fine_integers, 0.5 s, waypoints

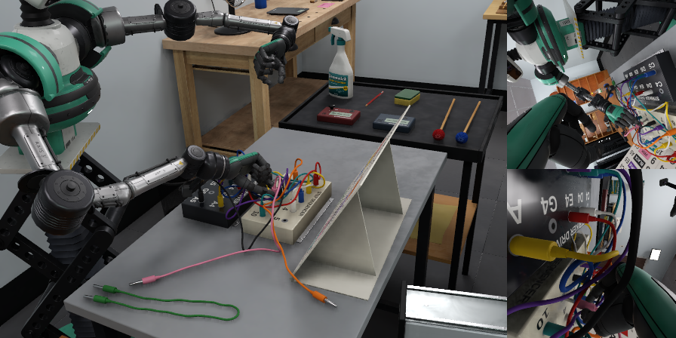R 544 -96 891, 79 -22 -57, 31 95 6, 1, tips 15 35 124, 16 58 125, 7 45 63, -10 43 56, -22 42 51. L 562 202 1074, 26 -86 -43, 95 30 -1, 8, tips 15 -30 124, 15 -63 125, 6 -43 74, -10 -40 66, -22 -39 59. Base. Camera 580 -1249 1550, -6 89 -46, 100 3 -7
54449,-9633,89149,3834,21486,-1133,138,1460,3526,12393,1574,5842,12526,660,4487,6304,-1002,4325,5576,-2190,4197,5099,56244,20225,107442,12462,17076,-8001,839,1535,-2991,12407,1524,-6327,12536,629,-4332,7407,-988,-4040,6579,-2151,-3878,5944,0,0,0

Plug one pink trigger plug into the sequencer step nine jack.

54064,-9477,88837,3834,21485,-1125,0,1616,4834,11983,1774,4452,12027,654,4432,6320,-1013,4350,5550,-2133,4152,5105,56251,20216,107440,12463,17079,-8001,850,1508,-2943,12454,1524,-6307,12587,622,-4344,7400,-995,-4031,6523,-2098,-3953,5883,5,-5,-3
